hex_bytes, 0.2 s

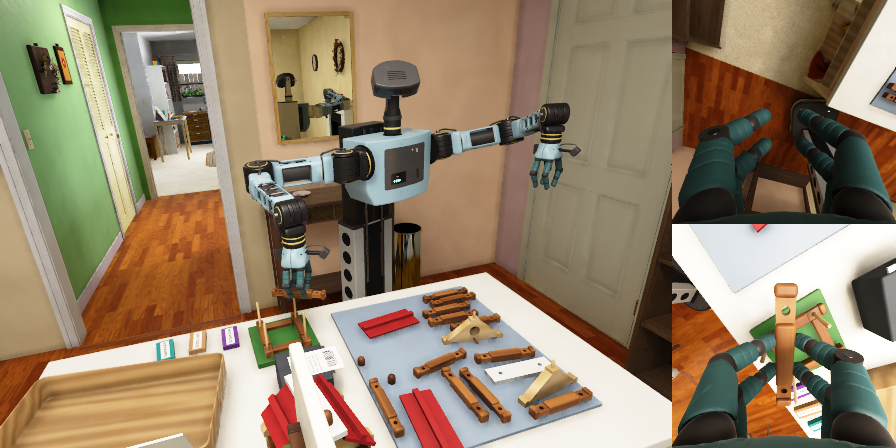R -127 534 917, 1 100 0, -18 0 -98, 13, tips 19 -13 130, 19 16 130, -19 15 131, -19 -14 130. L 673 372 1263, 0 100 0, -80 0 -60, 27, tips 19 22 131, 19 -22 131, -19 -22 131, -19 22 131. Base. Camera 674, -2 36 93, 100 5 0

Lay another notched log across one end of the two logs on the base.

6C3822802808813543FFF800800800800800800800800800800800800800800800800800800C29800800800800800800800800800800800800800800800
